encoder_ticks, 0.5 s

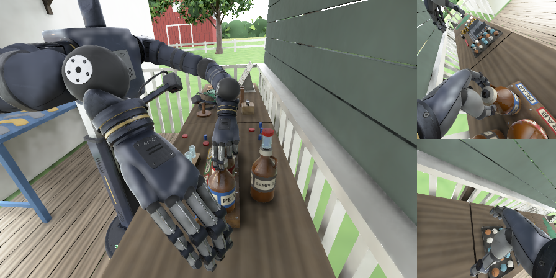R joints 91 65 -90 85 66 -62 44, 631 -439 348, 0 0 -100, 95 -30 0, 96, tips 15 -26 115, 21 120 115, 4 120 116, -13 121 113, -28 116 93. L joints 74 4 -82 63 87 -54 -24, 573 -129 230, 0 1 -100, -21 98 1, 50, tips 15 -15 124, 24 -79 125, 6 -80 125, -10 -40 65, -21 -40 59. Torso joints 783. Base. Camera 752 -597 583, -37 80 -48, 92 39 -6
3088,2784,1019,3020,2797,1338,2552,96,15,-26,115,21,120,115,4,120,116,-13,121,113,-28,116,93,2884,2092,1110,2766,3033,1433,1770,50,15,-15,124,24,-79,125,6,-80,125,-10,-40,65,-21,-40,59,783,0,0,2048

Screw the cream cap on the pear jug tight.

3086,2784,1019,3020,2796,1339,2552,96,15,-26,115,21,120,115,4,120,116,-13,121,113,-28,117,93,2856,2107,1106,2918,2638,1383,2413,48,15,-16,124,24,-78,125,6,-79,125,-10,-41,66,-21,-39,59,784,0,0,2048
